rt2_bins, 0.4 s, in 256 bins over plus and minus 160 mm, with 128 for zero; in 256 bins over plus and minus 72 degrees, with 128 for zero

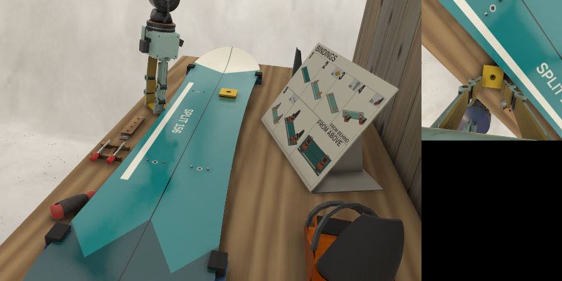R 412 -746 -7, -6 7 -100, -77 -64 0, 59. Base. Camera -760 -1088 483, 88 11 -46, 15 -99 7

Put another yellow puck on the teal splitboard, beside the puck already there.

0 132 135 154 128 128 132 183 128 128 128
